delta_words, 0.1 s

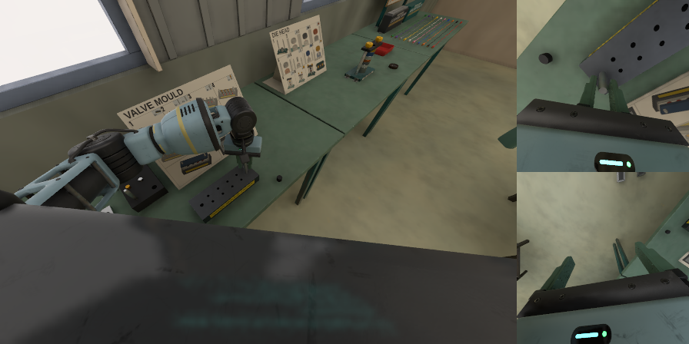R 421 173 171, 0 100 0, -99 0 11, 110. L -47 492 370, 0 100 -2, -99 0 11, 23. Base. Head 6 55. Camera 575, 0 82 57, 100 0 0

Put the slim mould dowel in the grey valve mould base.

R right 0 L up 12
